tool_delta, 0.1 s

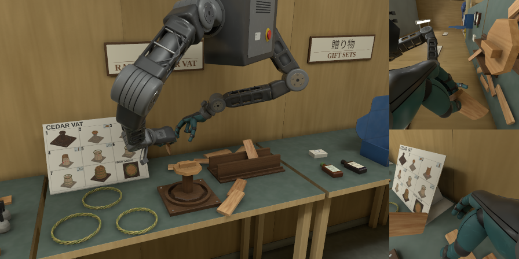R -54 515 1353, -35 85 -40, -74 2 68, 69, tips 15 5 125, 23 89 125, 6 89 125, -10 41 66. L -117 473 1186, -5 53 85, -93 29 -24, 7, tips 15 -37 123, 23 -59 124, 6 -59 124, -10 -42 56. Base. Camera 692, 0 33 94, 100 1 0

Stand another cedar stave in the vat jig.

R439500485497486508499t500500500i500500500m500500500r500500500 L521502477493481481493t503480492i499510497m499508497r500500500 B500500500
